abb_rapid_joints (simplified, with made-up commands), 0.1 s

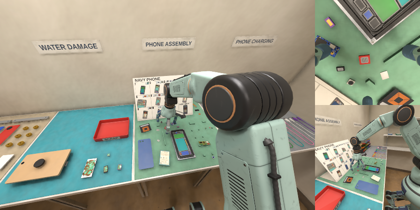R joints -6 22 91 4 58 -106, 493 66 45, -4 7 -100, -34 94 8, 110, tips 0 -65 147, 54 31 147, -54 31 147. Torso joints 169. Base. Camera 64 196 576, 76 -12 -64, -16 -99 0
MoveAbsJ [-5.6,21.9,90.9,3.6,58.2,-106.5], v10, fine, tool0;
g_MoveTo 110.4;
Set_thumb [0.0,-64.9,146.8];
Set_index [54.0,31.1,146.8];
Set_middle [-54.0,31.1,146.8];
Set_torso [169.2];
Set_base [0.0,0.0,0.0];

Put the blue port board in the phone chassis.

MoveAbsJ [-5.1,22.1,90.3,3.1,58.3,-99.4], v50, fine, tool0;
g_MoveTo 93.1;
Set_thumb [0.0,-58.4,146.8];
Set_index [44.1,25.2,146.8];
Set_middle [-44.1,25.2,146.8];
Set_base [-0.2,-0.2,0.0];
